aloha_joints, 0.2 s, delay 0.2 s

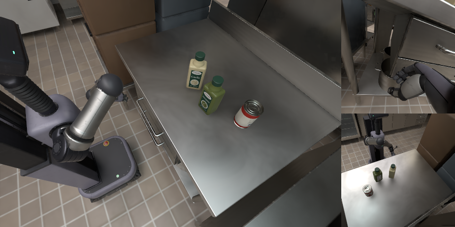R joints 125 -13 64 126 63 76 5, 330 159 710, 23 44 -86, 88 -47 0, 20, tips 12 23 105, 17 55 105, 4 56 105, -10 56 102. Torso joints 547. Camera 296 -507 1495, 27 45 -85, 87 -49 2
[2.182, -0.235, 1.111, 2.201, 1.105, 1.318, 0.094, 0.25, 0.012, 0.023, 0.105, 0.017, 0.055, 0.105, 0.004, 0.056, 0.105, -0.010, 0.056, 0.102, 0.547]

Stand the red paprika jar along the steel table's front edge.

[2.179, -0.240, 1.106, 2.202, 1.099, 1.320, 0.102, 0.24, 0.013, 0.023, 0.104, 0.017, 0.056, 0.105, 0.004, 0.056, 0.105, -0.010, 0.056, 0.102, 0.504]
